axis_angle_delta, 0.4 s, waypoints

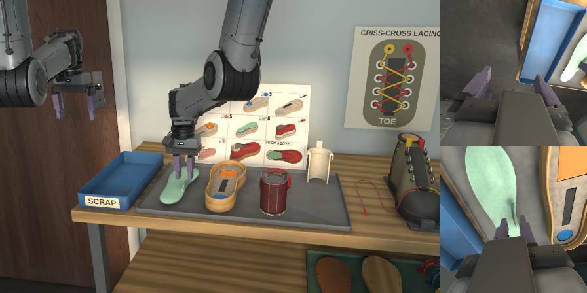R 369 6 55, 0 0 -100, -5 -100 0, 26. L 366 328 225, 0 0 -100, 0 -100 0, 94. Base. Camera -682 -280 548, 92 16 -35, 17 -99 0

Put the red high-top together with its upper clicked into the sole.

right position: 0.0 0.0 -1.5; rotation: 0.06 -0.09 0.99 0.8
left position: -0.1 0.0 0.0
base: 0.0 0.0 0.1
